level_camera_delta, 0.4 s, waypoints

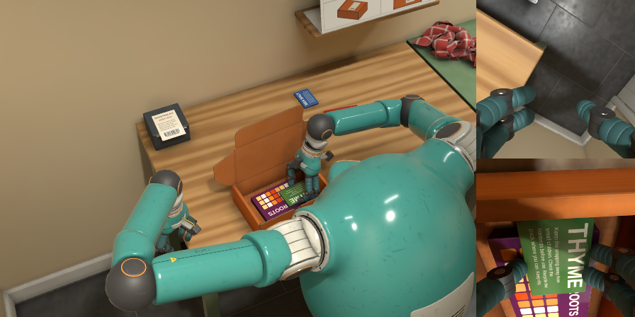R 148 1322 982, -20 96 -17, 49 -4 -87, 51, tips 0 -34 145, 12 37 146, -12 32 146. L -178 1226 752, 1 100 0, -62 0 -79, 36, tips 0 27 146, 12 -26 147, -12 -27 147. Base. Camera 1364, -2 77 64, 100 2 0

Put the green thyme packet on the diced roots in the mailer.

R501502500500501500518t500490500i500509500m500512500 L500500500500500500499t500500500i500500500m500500500 B500500500
